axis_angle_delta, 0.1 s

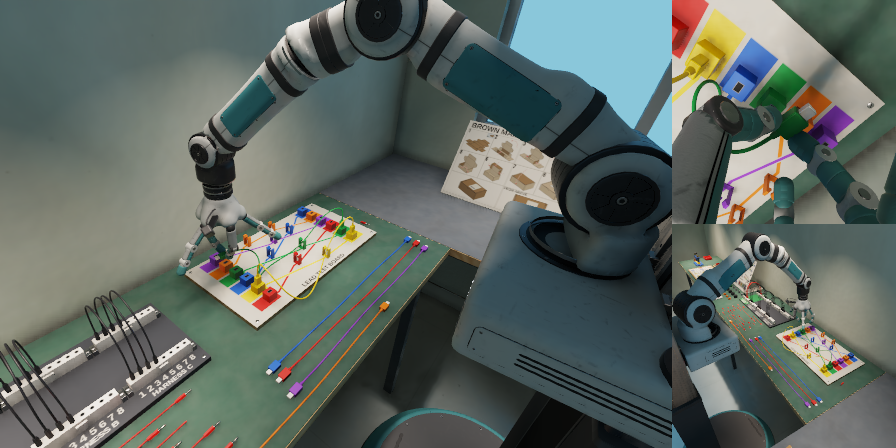R 694 97 863, 0 0 -100, 94 -35 0, 41, tips 0 -16 146, 111 -36 130, 5 11 147, -33 46 147, -118 -38 124. Base. Camera 162 532 1367, 41 -74 -54, -85 -52 7

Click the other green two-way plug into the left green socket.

position: 0.1 0.0 -3.3; rotation: -0.25 -0.93 0.27 0.3; gripper: 2.6; thumb: 0.0 0.4 -0.3; index: 0.1 0.0 -0.1; middle: -0.1 -0.6 -0.3; ring: 0.1 -0.1 0.0; little: 0.0 0.0 0.0
base: 0.0 0.0 0.0
